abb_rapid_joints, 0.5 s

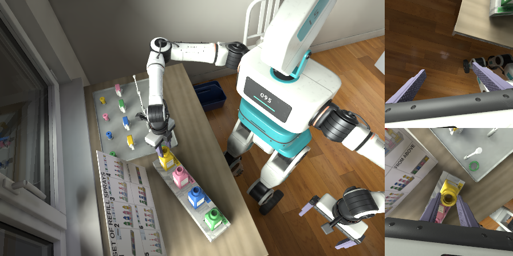R joints 101 42 -102 96 -83 85 -52, 485 -209 186, 0 0 -100, -97 -25 0, 42. L joints 120 94 -101 126 -80 106 -147, 300 410 253, 0 0 -100, 0 -100 0, 128. Torso joints 344. Base. Camera 743 298 1168, -36 -43 -83, -75 66 -2
T_ROB_R: MoveAbsJ [100.8,42.4,-101.9,96.4,-82.7,84.5,-51.8], vmax, fine, tool0;
T_ROB_R: g_MoveTo 42.3;
T_ROB_L: MoveAbsJ [119.8,94.1,-100.9,125.9,-80.4,106.4,-146.6], vmax, fine, tool0;
T_ROB_L: g_MoveTo 128.0;
Set_torso [344.4];
Set_base [0.0,0.0,0.0];

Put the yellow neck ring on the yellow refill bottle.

T_ROB_R: MoveAbsJ [98.3,42.3,-102.8,96.5,-84.8,82.1,-51.5], vmax, fine, tool0;
T_ROB_R: g_MoveTo 32.4;
